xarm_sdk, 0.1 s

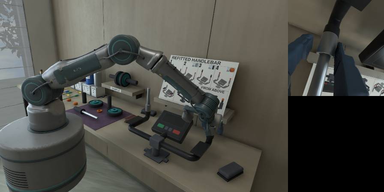R 296 -725 161, 68 -16 -72, 22 97 0, 51. Base. Camera -540 -624 579, 91 26 -32, 29 -96 4
arm.set_servo_cartesian([296.2, -724.7, 160.6, -179.8, 44.0, 167.2])
arm.set_gripper_position(486)
base.move(0.0, 0.0, 0.0)

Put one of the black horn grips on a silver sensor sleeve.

arm.set_servo_cartesian([265.8, -712.3, 181.5, -179.9, 43.2, 168.4])
